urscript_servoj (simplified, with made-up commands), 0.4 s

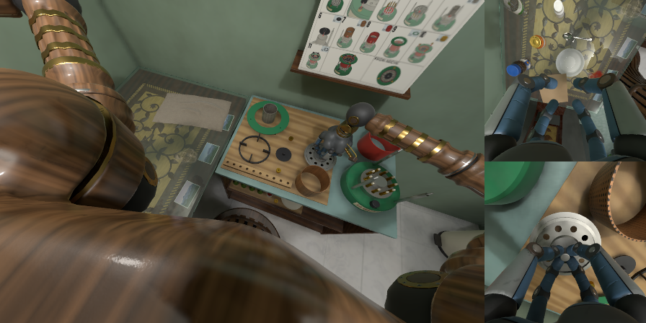R joints 53 75 -105 112 70 -82 -21, 598 -214 835, 0 0 -100, 10 100 0, 14, tips 0 -17 178, 17 0 179, 0 16 179, -17 0 179. L joints 45 99 72 115 -106 -103 -12, -7 733 1210, 0 0 -100, 88 -47 0, 50, tips 0 35 179, 35 0 178, 0 -35 178, -35 0 178. Torso joints 334. Base. Camera 92 25 1557, 39 16 -91, 37 -93 0
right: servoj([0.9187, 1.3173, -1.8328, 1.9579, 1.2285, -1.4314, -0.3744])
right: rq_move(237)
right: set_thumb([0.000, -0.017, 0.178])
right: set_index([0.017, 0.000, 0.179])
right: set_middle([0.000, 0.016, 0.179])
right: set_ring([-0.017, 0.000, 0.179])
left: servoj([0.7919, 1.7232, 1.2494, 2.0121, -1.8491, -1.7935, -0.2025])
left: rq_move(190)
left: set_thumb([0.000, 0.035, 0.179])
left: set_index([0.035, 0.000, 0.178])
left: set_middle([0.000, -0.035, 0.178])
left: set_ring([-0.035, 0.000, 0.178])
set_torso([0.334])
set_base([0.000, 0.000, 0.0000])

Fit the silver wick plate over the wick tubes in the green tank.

right: servoj([1.0207, 1.4234, -1.7270, 2.0338, 1.3657, -1.4978, -0.4401])
right: rq_move(255)
right: set_thumb([0.000, -0.002, 0.170])
right: set_index([-0.006, 0.000, 0.166])
right: set_middle([0.000, -0.006, 0.165])
right: set_ring([0.006, 0.000, 0.166])
left: servoj([0.7917, 1.7222, 1.2505, 2.0122, -1.8479, -1.7929, -0.2020])
left: rq_move(189)
left: set_index([0.035, 0.000, 0.179])
left: set_middle([0.000, -0.035, 0.179])
left: set_ring([-0.035, 0.000, 0.179])
set_base([0.000, 0.000, 0.0002])
